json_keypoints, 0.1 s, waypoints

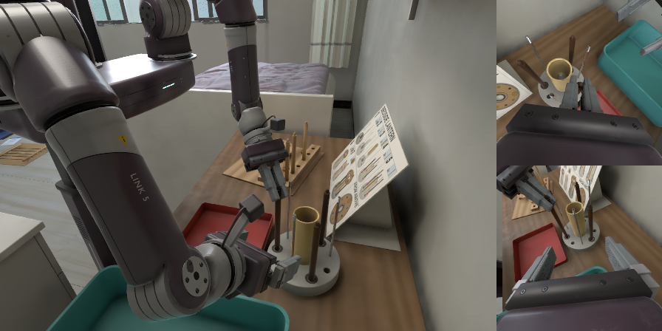R 508 -109 226, 5 82 -57, 100 -7 -1, 94. L 450 60 214, 60 -42 -68, -58 -82 0, 12. Base. Camera 666 -402 598, -46 72 -52, 86 51 -4
{"right": {"points": [501.3, -207.7, 293.9, 450.7, -105.2, 226.1, 564.4, -113.2, 225.1]}, "left": {"points": [378.5, 110.8, 295.6, 441.0, 46.7, 214.0, 459.5, 72.9, 213.9]}, "base": [0.0, 0.0, 0.000]}

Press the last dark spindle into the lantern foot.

{"right": {"points": [500.0, -207.3, 294.1, 450.9, -104.3, 226.1, 564.5, -113.8, 225.0]}, "left": {"points": [378.4, 109.6, 290.9, 444.5, 51.0, 209.1, 456.1, 67.6, 209.1]}}
